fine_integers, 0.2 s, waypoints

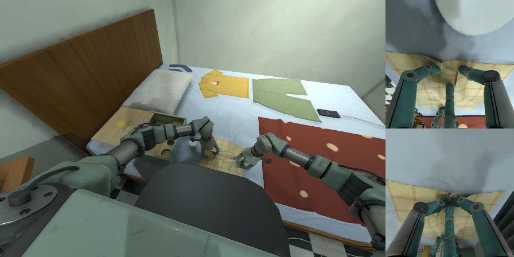R 480 -162 517, 0 20 -98, -85 51 10, 2, tips 0 -10 146, 9 5 146, -6 3 146. L 502 24 518, 0 -21 -98, 88 47 -10, 42, tips 0 28 146, 25 -15 146, -25 -15 146. Base. Camera 100 20 1214, 62 17 -77, 26 -96 0
47968,-16233,51656,-14765,26427,2701,172,0,-964,14596,885,477,14612,-639,255,14572,50163,2351,51803,15407,26053,-2751,4198,0,2844,14634,2542,-1491,14602,-2514,-1457,14610,0,0,0

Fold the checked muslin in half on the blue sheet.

47992,-16247,51600,-14759,26426,2682,0,0,-215,14193,-265,-174,13956,411,-245,13972,49617,2658,51663,15399,26082,-2780,3542,0,2444,14634,2246,-1288,14603,-2214,-1257,14610,11,18,5
